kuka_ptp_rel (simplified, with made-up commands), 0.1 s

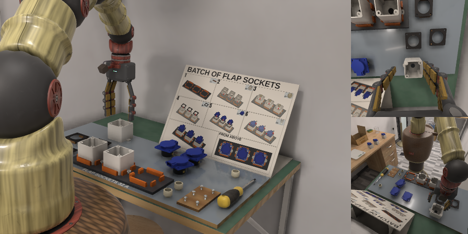R joints -31 57 13 47 0 63 31, 718 412 111, -1 -1 -100, 0 100 -1, 83. Torso joints 279. Camera -309 -507 559, 79 53 -31, 57 -82 5

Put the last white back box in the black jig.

PTP_REL {A1 -0.05, A2 1.34, A3 -0.77, A4 -1.49, A5 0.00, A6 0.90, A7 0.05}
